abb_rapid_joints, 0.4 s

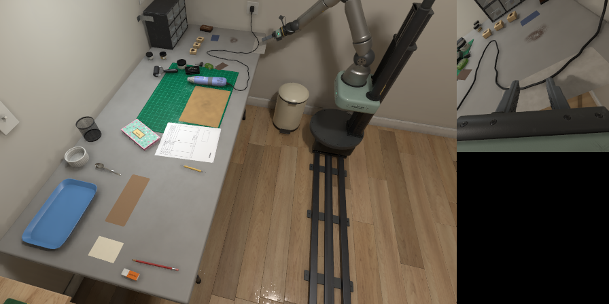R joints 19 29 -4 113 128 32 61, 670 -159 52, 88 8 -47, -12 -92 -38, 43. Torso joints 288. Base. Camera 531 1569 973, 13 -60 -79, -97 -23 1
MoveAbsJ [19.0,28.5,-3.8,112.9,127.5,32.4,61.1], vmax, fine, tool0;
g_MoveTo 43.1;
Set_torso [288.1];
Set_base [0.0,0.0,0.0];

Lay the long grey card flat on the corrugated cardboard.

MoveAbsJ [22.0,27.1,-3.3,120.2,138.6,42.3,64.3], vmax, fine, tool0;
g_MoveTo 46.1;
Set_base [0.0,0.1,0.0];
